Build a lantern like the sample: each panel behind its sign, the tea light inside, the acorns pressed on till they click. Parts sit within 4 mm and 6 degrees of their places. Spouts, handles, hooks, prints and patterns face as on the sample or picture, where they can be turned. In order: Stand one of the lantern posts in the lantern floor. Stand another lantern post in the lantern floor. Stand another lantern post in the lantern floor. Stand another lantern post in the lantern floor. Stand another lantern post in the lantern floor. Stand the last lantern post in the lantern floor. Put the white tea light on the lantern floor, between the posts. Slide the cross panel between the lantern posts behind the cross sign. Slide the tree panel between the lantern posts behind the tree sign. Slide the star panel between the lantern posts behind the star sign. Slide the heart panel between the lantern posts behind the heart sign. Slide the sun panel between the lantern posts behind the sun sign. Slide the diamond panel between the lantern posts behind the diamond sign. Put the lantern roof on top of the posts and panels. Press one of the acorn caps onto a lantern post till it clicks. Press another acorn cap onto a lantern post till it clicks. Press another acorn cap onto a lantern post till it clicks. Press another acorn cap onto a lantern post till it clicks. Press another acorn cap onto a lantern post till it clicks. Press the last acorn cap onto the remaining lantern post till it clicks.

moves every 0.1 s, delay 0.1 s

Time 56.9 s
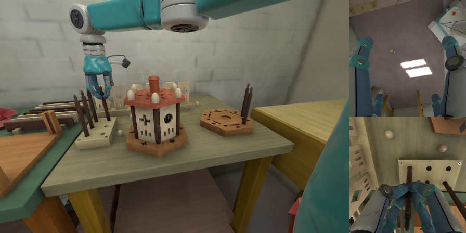C524 R438530366494600505446501416006t500493623i509500623m500513623r490500623e504475329 L363479212500600499571500570126t500573623i573500623m500427623r427500623e383452145 E455524

R505471502500501500500m500473482
R514465505500503500500
R529471512500505500500
R542482517500506500500
R548490518500506500500
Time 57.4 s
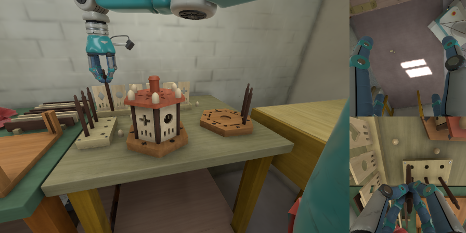C524 R445516370494600506442501419006t500494623i509500623m500513623r491500623e512468335 L363479212500600499571500570126t500573623i573500623m500427623r427500623e383452145 E455524

R549493517500506500500
R550495515500507499500e551496517
R551496515500507499500e550496513
R550496514500506500500e549498509
R550496512499506500500e548496505
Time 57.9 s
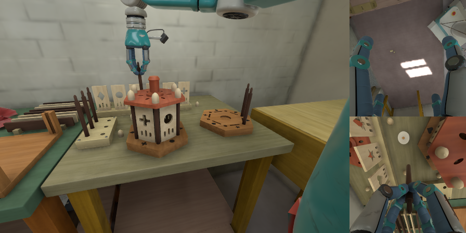C524 R472512380495600507432502427006t500494623i509500623m500513623r491500623e539467345 L363479212500600499571500570126t500573623i573500623m500427623r427500623e383452145 E455524

R551497511499506500500
R551496510500506500500
R552496509500507500500i474501481r523501483
R552496507500507499500i474501481r523501483
R552496506500506499500i474501481r523501483
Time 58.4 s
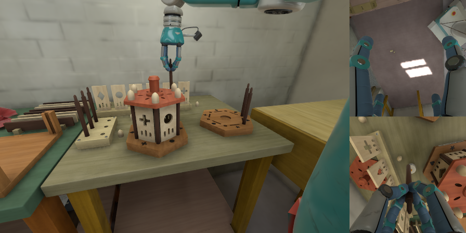C524 R500510386496600507424501435006t500494623i509500623m500513623r491500623e564464345 L363479212500600499571500570126t500573623i573500623m500427623r427500623e383452145 E455524

R552496505500506500500t500516490i474501482r523501484
R552496503500506500500i474502482r523502484
R552496502500506500500i474502481m501472481r523502483
R552497501500506500500i474502482r523502484
R552500499500507500500i474502482r523502484
